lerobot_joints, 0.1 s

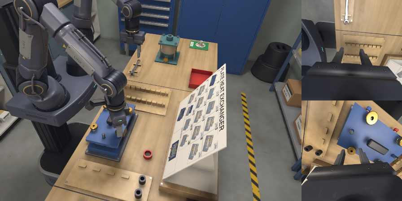R joints -32 30 -48 104 2 51 134, 443 -267 121, 0 0 -100, -56 83 0, 42. L joints -41 12 -24 111 -16 65 115, 371 156 202, 0 0 -100, 100 0 0, 50. Torso joints 482. Base. Camera 668 -753 756, -15 72 -67, 97 24 4
{"right_j1.pos": -32.5, "right_j2.pos": 29.8, "right_j3.pos": -47.6, "right_j4.pos": 103.6, "right_j5.pos": 2.2, "right_j6.pos": 51.5, "right_j7.pos": 134.1, "right_grip.pos": 38, "left_j1.pos": -40.5, "left_j2.pos": 11.7, "left_j3.pos": -23.8, "left_j4.pos": 111.4, "left_j5.pos": -16.2, "left_j6.pos": 64.6, "left_j7.pos": 114.9, "left_grip.pos": 45, "t1.pos": 481.8, "forward.pos": 0.0, "left.pos": 0.0, "turn_left.pos": 0.0}

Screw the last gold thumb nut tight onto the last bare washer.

{"right_j1.pos": -32.7, "right_j2.pos": 25.9, "right_j3.pos": -45.8, "right_j4.pos": 104.8, "right_j5.pos": -2.0, "right_j6.pos": 53.1, "right_j7.pos": 124.5, "right_grip.pos": 38, "left_j1.pos": -40.5, "left_j2.pos": 11.7, "left_j3.pos": -23.8, "left_j4.pos": 111.4, "left_j5.pos": -16.2, "left_j6.pos": 64.6, "left_j7.pos": 114.9, "left_grip.pos": 45, "t1.pos": 481.8, "forward.pos": 0.1, "left.pos": 0.0, "turn_left.pos": 0.0}
